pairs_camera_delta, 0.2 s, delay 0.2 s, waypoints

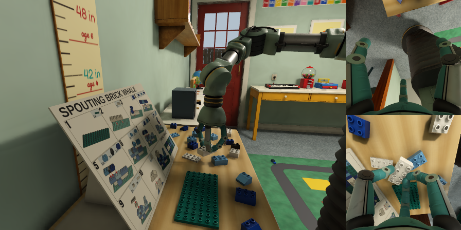R 125 113 624, -2 96 28, 56 24 -80, 22, tips 0 -30 146, 6 12 141, -6 11 141. L 328 -55 236, 0 96 27, -11 -27 96, 142, tips 0 82 147, 71 -41 147, -71 -41 147. Base. Camera 334, 0 -96 -27

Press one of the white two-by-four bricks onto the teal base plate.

R: position x=-34 y=+43 z=-109 rotation rx=+0.0 ry=-41.4 rz=-9.8 grip=-15 thumb thumb_x=+0 thumb_y=+25 thumb_z=-11 index index_x=-10 index_y=-15 index_z=-10 middle middle_x=+10 middle_y=-15 middle_z=-9 | L: rotation rx=+0.1 ry=+0.4 rz=-0.2 | base forward=+0 left=+0 turn_left=+0.1
